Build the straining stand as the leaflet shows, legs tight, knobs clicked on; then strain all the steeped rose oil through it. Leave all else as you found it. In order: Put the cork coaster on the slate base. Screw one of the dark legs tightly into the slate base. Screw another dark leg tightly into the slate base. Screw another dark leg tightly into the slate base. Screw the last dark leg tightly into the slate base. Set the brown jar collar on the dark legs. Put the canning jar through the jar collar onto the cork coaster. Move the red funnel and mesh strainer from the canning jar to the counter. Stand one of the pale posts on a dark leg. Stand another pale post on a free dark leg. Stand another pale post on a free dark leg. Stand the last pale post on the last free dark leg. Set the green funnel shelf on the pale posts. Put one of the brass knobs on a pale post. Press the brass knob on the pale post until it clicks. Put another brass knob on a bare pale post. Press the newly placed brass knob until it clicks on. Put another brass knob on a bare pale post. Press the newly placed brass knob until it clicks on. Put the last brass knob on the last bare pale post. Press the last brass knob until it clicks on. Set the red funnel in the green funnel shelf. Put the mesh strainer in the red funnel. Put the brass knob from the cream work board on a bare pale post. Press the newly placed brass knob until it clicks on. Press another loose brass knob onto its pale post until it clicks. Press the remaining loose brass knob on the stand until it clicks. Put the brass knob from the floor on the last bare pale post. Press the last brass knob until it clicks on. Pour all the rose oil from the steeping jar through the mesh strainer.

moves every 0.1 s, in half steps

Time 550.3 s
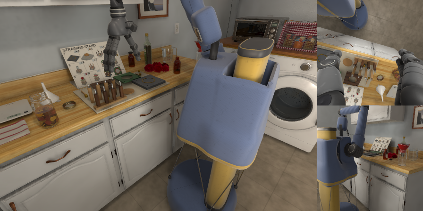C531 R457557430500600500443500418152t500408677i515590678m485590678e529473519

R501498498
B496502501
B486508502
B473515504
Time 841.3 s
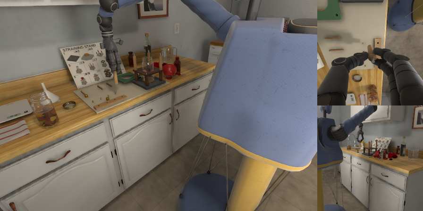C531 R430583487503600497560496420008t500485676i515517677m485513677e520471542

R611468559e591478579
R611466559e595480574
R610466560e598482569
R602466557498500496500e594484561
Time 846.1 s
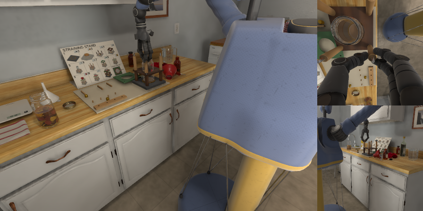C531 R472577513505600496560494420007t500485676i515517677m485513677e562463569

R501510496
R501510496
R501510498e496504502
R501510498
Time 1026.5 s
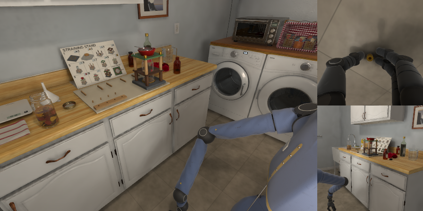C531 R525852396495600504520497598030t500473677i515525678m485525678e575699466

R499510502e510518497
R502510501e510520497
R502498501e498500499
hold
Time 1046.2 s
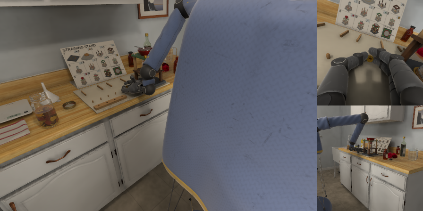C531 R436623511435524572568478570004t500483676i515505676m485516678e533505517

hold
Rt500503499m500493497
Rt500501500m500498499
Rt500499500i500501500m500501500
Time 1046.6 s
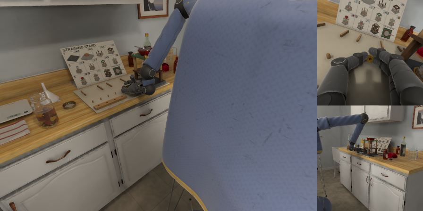C531 R436623511435524572568478570005t500483676i515505676m485517678e533505517

Rt500498500i500503500m500502500
Rt500497500i500504500m500503500
Rt500495500i500506501m500504500
Rt500490500i500517501m500509500
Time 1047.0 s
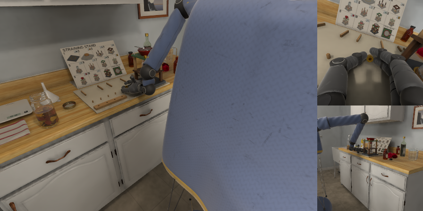C531 R436623511435524572568478570012t500480677i515508676m485520678e533505517

Rt500494500i500516501m500506500
Rt500496500i500513501
Ri500507501
hold
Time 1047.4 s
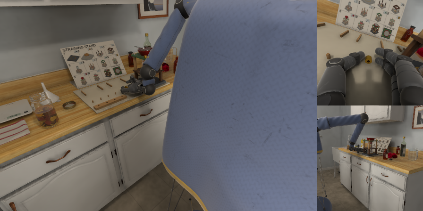C531 R436623511435524572568478570029t500473677i515524678m485526678e533505517

hold
hold
hold
R498492496
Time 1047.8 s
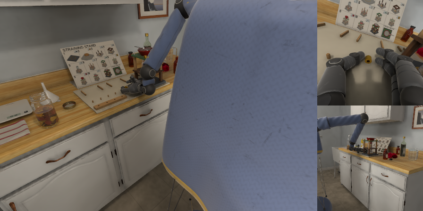C531 R436623511435524572568478570030t500473677i515525678m485526678e533505517

R498476496
R501462496
R501456496
R501460496
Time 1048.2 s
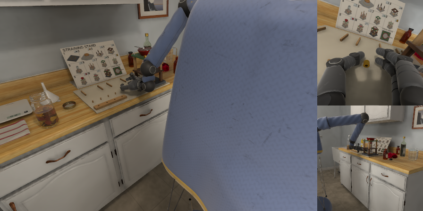C531 R436617511435524572568477569030t500473677i515525678m485526678e540505520

R498476493
hold
hold
R499496494
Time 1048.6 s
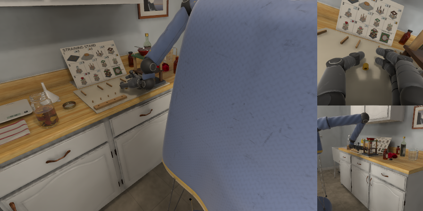C531 R436614511435524572568478570030t500473677i515525678m485526678e543506521

hold
R501496496
hold
hold
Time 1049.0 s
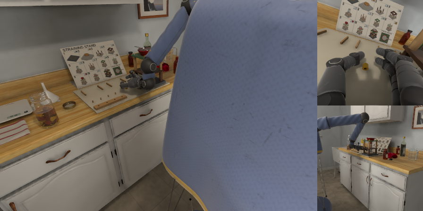C531 R436614511435524572568478570030t500473677i515525678m485526678e542505520

R498494496498500499500
R498484496486498489500
R497474498472494477500e575474517
R496470499463492470500e599488522
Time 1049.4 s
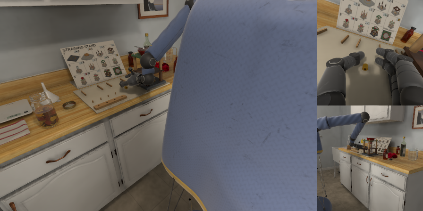C531 R436612512436536568566479573030t500473677i515525678m485526678e551504523

R494472498459490464500e588492516
R492476501457490460500e567480508
R490482503457490457500
R490488503458492456500
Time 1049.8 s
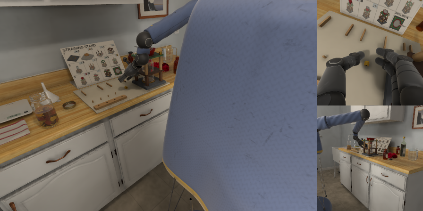C531 R434609512447569549555485582030t500473677i515525678m485526678e563498524

R490494503458492456500
R492504504457490450500
R491510506459490451500
R490518503464492455500e418494479
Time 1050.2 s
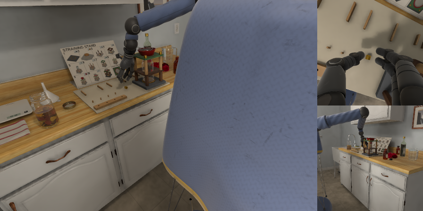C531 R433610513472593523546493589030t500473677i515525678m485526678e556494521

R492524501472494461500
R493522500480494470500
R497518498487496480500
R501510498
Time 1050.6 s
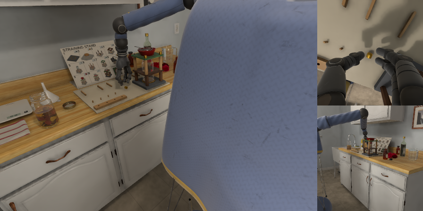C531 R432615513493600506541497591030t500473677i515525678m485526678e542494517

R501502498500500497500
hold
hold
hold
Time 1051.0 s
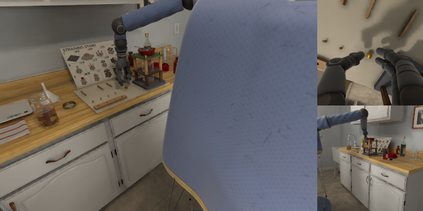C531 R433616513494600506541497591030t500473677i515525678m485526678e541494517

hold
R501500498
R503500500
hold
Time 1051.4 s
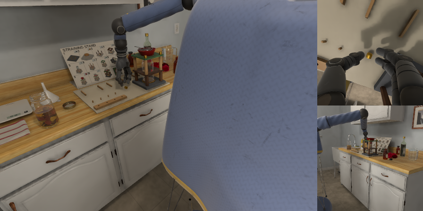C531 R433616513494600506541497591030t500473677i515525678m485526678e541494517

hold
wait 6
R501496496
hold
hold
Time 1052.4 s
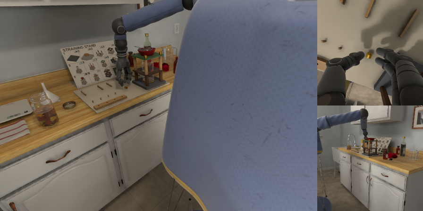C531 R433616513494600506541497591030t500473677i515525678m485526678e541494517

R500496497
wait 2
R501502496
R504506495
R504508495
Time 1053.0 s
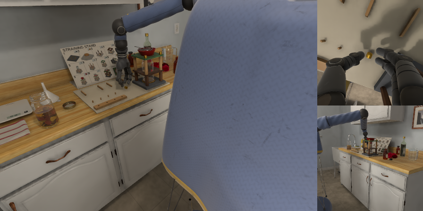C531 R433617513494600506541497591030t500473677i515525678m485526678e541495517

R502508497500502500500
R501508496
R501508496
R501508496
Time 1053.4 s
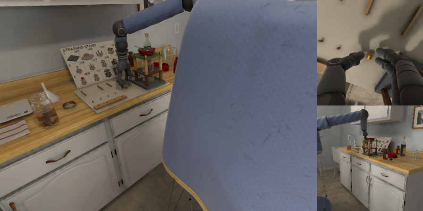C531 R433620513494600506542497591030t500473677i515525678m485526678e541496518

R500510497
R500510497
R500510497
R501508496
